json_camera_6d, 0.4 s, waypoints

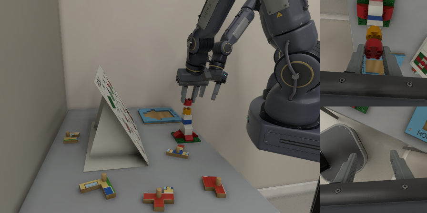R 215 -48 998, -29 96 3, -67 -23 70, 56. L 108 -28 848, -11 82 57, -97 3 -23, 30. Base. Camera 367, 4 -96 -28
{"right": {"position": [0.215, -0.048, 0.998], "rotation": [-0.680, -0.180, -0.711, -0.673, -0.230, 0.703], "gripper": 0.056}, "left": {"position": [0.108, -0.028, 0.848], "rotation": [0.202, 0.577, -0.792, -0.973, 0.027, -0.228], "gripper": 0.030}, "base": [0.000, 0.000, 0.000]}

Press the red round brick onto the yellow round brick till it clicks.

{"right": {"position": [0.215, -0.048, 0.998], "rotation": [-0.680, -0.180, -0.711, -0.674, -0.230, 0.702], "gripper": 0.056}, "left": {"position": [0.108, -0.021, 0.850], "rotation": [0.205, 0.579, -0.789, -0.972, 0.028, -0.232], "gripper": 0.000}, "base": [0.000, 0.000, 0.000]}
